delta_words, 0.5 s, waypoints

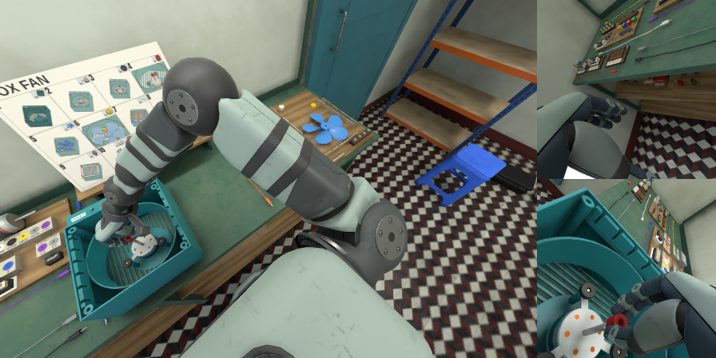R -384 515 136, -1 100 -1, -89 -1 -46, 10, tips 13 28 105, 20 50 105, 6 51 105, -8 37 47. L -491 470 -402, 0 100 0, 100 0 6, 81, tips 13 10 103, 18 -89 104, 3 -89 105, -11 -90 102. Base. Head -43 57. Camera 638, 0 84 54, 100 0 0

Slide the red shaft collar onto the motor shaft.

R right 1 down 12 near 1 tipaway 0 close 10t499510497i500499500m499493497r500500500 L right 0 B500500500
